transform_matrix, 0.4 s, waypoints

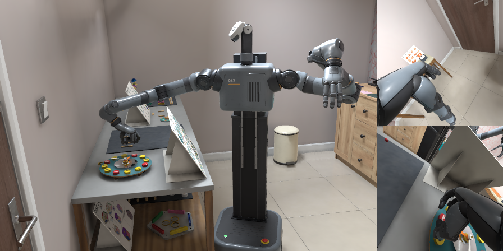R 295 -612 82, 0 1 -100, -13 99 1, 14, tips 17 25 107, 26 68 109, 6 43 74, -13 40 67. L 476 374 391, 0 0 -100, -100 0 0, 96, tips 17 13 122, 29 -106 123, 6 -107 125, -18 -107 121. Base. Camera 1896 229 736, -91 -28 -30, -28 96 -5
right matrix: -0.992 -0.126 0.004 0.295 -0.126 0.992 0.008 -0.612 -0.005 0.008 -1.000 0.082; gripper: 0.014; thumb: 0.017 0.025 0.107; index: 0.026 0.068 0.109; middle: 0.006 0.043 0.074; ring: -0.013 0.040 0.067
left matrix: 0.000 -1.000 0.000 0.476 -1.000 0.000 0.000 0.374 0.000 0.000 -1.000 0.391; gripper: 0.096; thumb: 0.017 0.013 0.122; index: 0.029 -0.106 0.123; middle: 0.006 -0.107 0.125; ring: -0.018 -0.107 0.121
base: 0.000 0.000 0.000

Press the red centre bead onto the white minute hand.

right matrix: -0.995 -0.097 0.002 0.285 -0.097 0.995 0.007 -0.612 -0.003 0.007 -1.000 0.084; ring: -0.013 0.040 0.066
